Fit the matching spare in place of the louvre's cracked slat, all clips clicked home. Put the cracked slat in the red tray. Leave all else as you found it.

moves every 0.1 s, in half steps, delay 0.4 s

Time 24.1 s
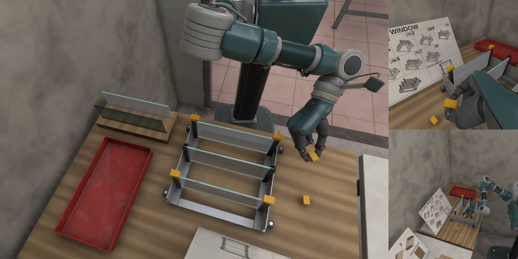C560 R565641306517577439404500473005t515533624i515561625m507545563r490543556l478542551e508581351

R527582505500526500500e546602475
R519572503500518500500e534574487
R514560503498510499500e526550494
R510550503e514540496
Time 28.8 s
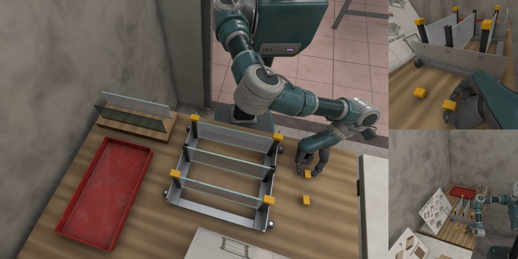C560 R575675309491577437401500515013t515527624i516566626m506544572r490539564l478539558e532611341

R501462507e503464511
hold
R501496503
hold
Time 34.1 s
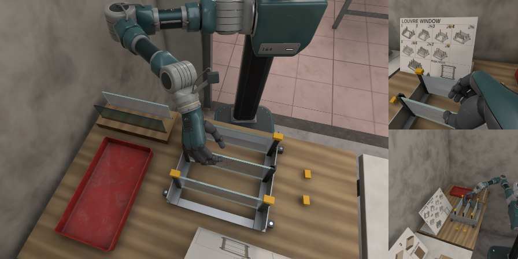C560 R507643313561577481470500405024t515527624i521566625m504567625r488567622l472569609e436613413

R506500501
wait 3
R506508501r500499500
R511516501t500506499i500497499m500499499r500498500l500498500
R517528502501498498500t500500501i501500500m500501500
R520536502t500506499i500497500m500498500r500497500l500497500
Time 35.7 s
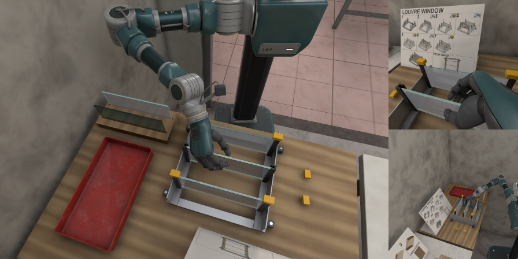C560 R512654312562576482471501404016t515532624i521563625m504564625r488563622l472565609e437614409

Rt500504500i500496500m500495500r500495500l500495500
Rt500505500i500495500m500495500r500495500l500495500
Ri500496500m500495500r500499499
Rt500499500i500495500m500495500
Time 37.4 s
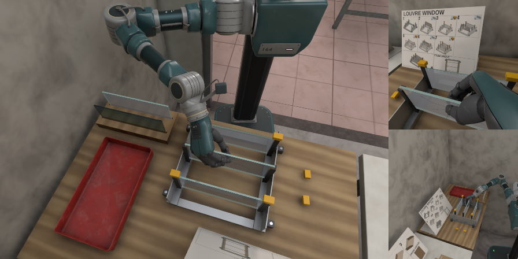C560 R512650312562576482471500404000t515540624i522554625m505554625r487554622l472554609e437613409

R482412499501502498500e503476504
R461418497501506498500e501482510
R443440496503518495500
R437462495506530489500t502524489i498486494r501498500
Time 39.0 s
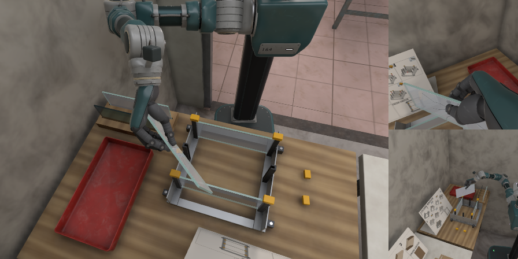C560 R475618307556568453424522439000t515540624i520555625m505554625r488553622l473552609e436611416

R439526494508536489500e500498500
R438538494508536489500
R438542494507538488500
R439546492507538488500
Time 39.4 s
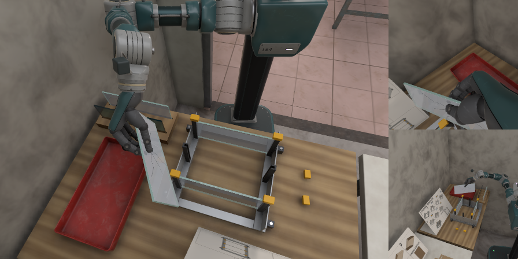C560 R461621305548566443413532463000t515540624i520555625m505554625r488553622l473552609e436611416

R440546493507536488500
R439548494508536489500
R439548494507536490500
R445548493505532491500
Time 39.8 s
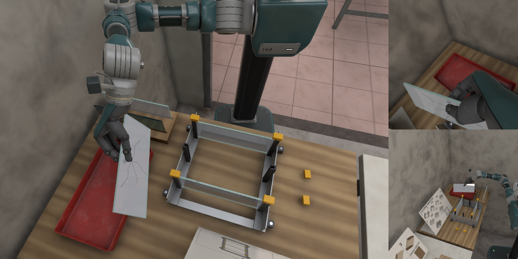C560 R446630303536566434410542492000t515540624i520555625m505554625r488553622l473552609e436611415

R455552494504522493500
R465554497503512495500
R476544498501506498500
R486528501t501523489i500485493m500493496r500498499
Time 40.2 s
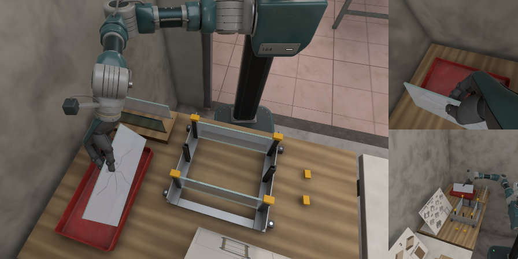C560 R433641301524567430414549517000t515540624i520555625m505554625r488553622l473552609e436611412

R496514503
hold
hold
Ri499487495r500498499
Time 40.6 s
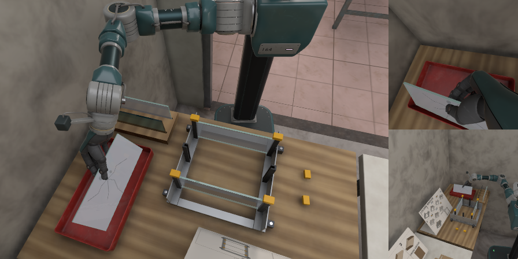C560 R427650300521567429416550523000t515540624i520555625m505554625r488553622l473552609e436613411

hold
R504504502498498499500
R504514502496498498500
R505532503495498497500
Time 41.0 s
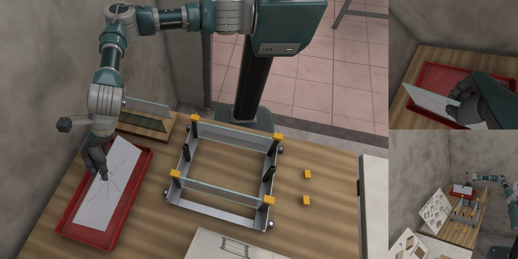C560 R426651300521567429416550522000t515540624i522554625m504554625r488553622l473552609e436613411

R505544503490496497500
R506546501490496497500
R504542502492498498500
R505532503496498498500
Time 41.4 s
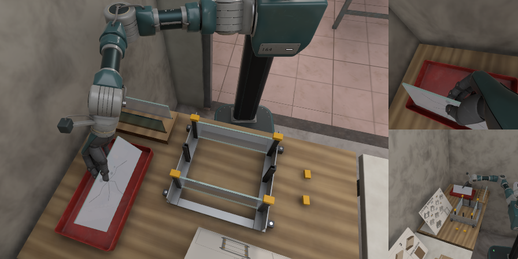C560 R427654300523566428417551521000t515540624i523555625m504554625r487553622l473552609e436614412

R501524503t501518493i498490496m500495498r500498499
R496514503502500501500t500506498i499496499m500498499r500499500
R493506501506500501500t500499500i500501500m500501500r500501500l500501500
R486502501515496501500t500499500i501501500r500502500l500502500e505480478
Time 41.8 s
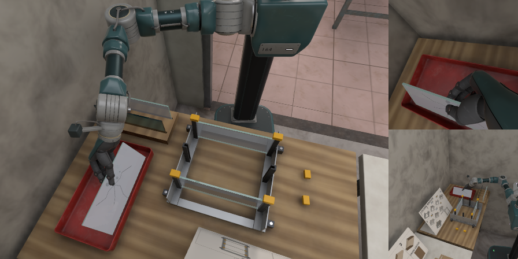C560 R428663300525561425417554516000t515540624i523555625m504554625r487553622l473552609e436617414

R479502500522494501500t500501500i501499500r500501500l500501500e507474470
R479504500524494502500t500500499i500499500r500501500l500501500e508480468
R483510502522494501500t500498499i500501499m500502499r500502500l500502500
R485512503519492499500t500492500i500507499m500508500r500508499l499511500
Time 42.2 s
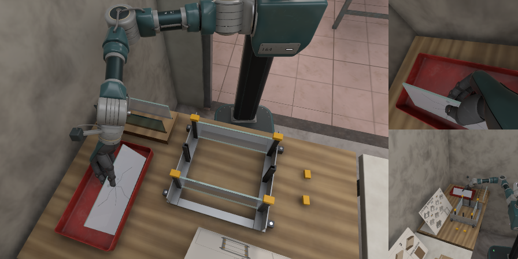C560 R426665300526565429417553518003t515538624i522557626m504555625r487554622l473553609e436616412

R485512503514492499500t500496500i499503498m500503500r500505500l499507500
R489512503514492503500t500493501i498507499m500507501r500508500l499510500
R492514502516492509500t500497500i498503499m500503500r500504500
R495514502517494511500t500495500i498506499m500506500r500506500l500507501
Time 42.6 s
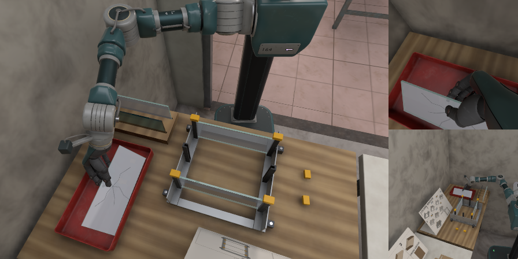C560 R421667301530575441416550522008t515536624i523560626m504558624r487557622l473556609e437612406

R494516503514496512500t500497500i498502499m500503500r500503500
R496516503513496514500t500496500i499503499m500504500r500504500l500504500
R496516503514496517500t500496500i499502500m500504500r500504500l500504500e506506481
R499512502512498520500
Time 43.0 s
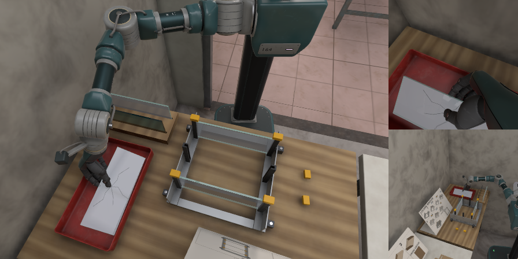C560 R419670301530582451413545522020t515530624i521567625m504563625r487564621l472565609e438611402

R496510503510498519500t500497500i501500501m500502500
R499506502508498515500i501498501
R499504502507500513500
Ri501498500
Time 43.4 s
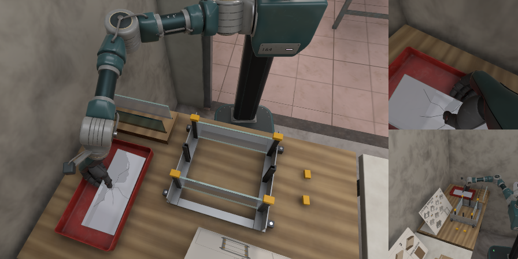C560 R418674302523589460409534523030t515526624i520572624m504570626r487569622l472571609e440611398

hold
R501502503
hold
hold
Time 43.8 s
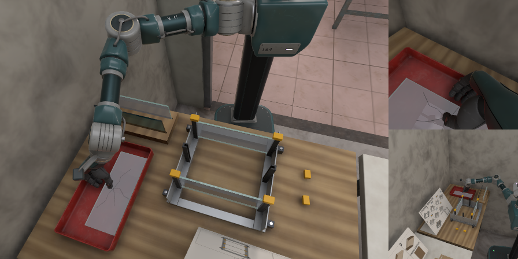C560 R417675302513593465406523524031t515524624i520570625m504570625r487570622l472572609e441611395

hold
R502488501
R501472503
R500450504
R498436508500498500500
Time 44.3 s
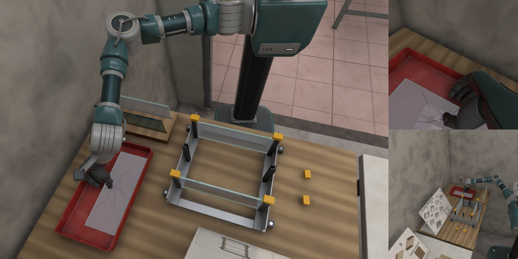C560 R416675302513593465406522524031t515524624i521570625m504570625r487570622l472572609e441611395

R502436517499490502500
R506448531498482504500i500501500
R512464545497472505500t500504500i500498500m500498500
R514476553497464505500t500499500i500501500m500499500
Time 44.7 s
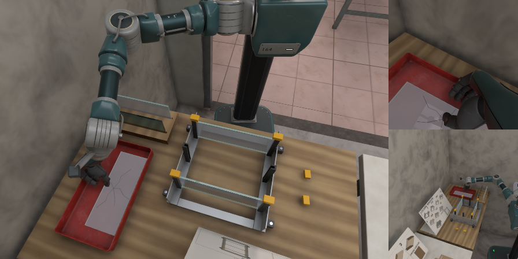C560 R416668302513593465406522524031t515524624i521570625m504570625r487570622l472572609e441610396

R516484559497460505500t500504500i500498500m500498500
R518486560495460504500t500499500i500501500
R520484561495462504500i500499500m500500499
R520484561497462505500m500501500
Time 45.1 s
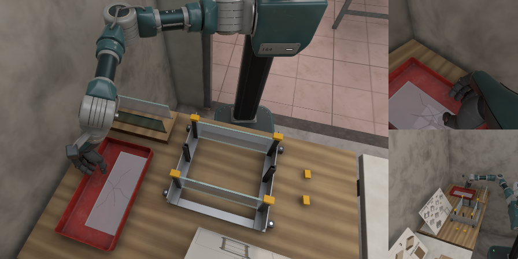C560 R418658310517593466402520505028t515526624i521569625m504569625r487570622l472572609e437612409

R519486558496460507500m500501500
R517486557494460506500i500501500r500499500l500499500
R518486560495460504500t500504500i500499500m500499500e509554559
R518484560497460505500t500501500e512554554
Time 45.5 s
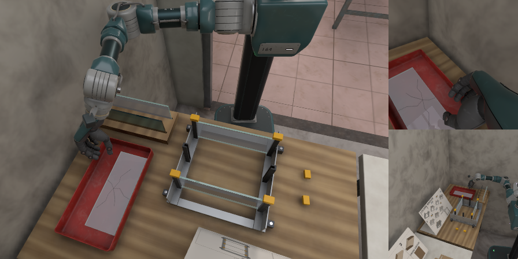C560 R421655321522592469403517481029t515525624i521569625m504568625r487570622l472572609e435618422

R519486558497460505500t500503500
R519486558497460505500t500499500
R519486558495460504500
R519484558495460504500
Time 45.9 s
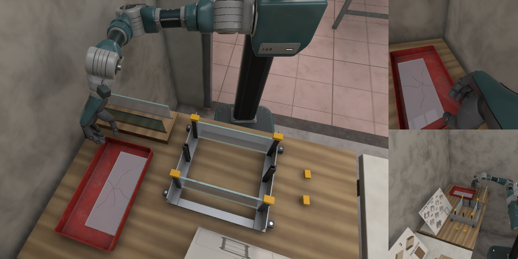C560 R425652333527592473412512454027t515526624i521569625m504569625r487569622l473571609e436629436

R519484558497460505500e517540527
R519486558497460505500i500501500r500499500l500499500
R519486558497460505500t500504500i500498500m500499500
R519486558497462505500t500501500i500499500
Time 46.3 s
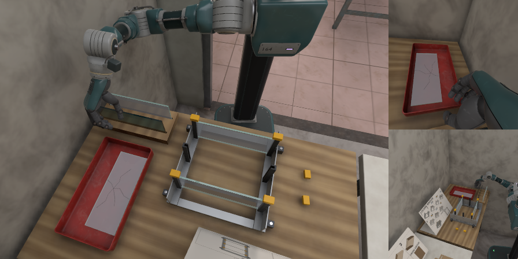C560 R429648347531593479431506428027t515526624i521568625m504568625r487569622l473571609e440640448

R518488555497464505500t500503500
R518494551498466504500t500499500m500499500r500499500l500499500e513526514
R516508543498476504500
R512522532499488502500i500501500m500501500l500499500
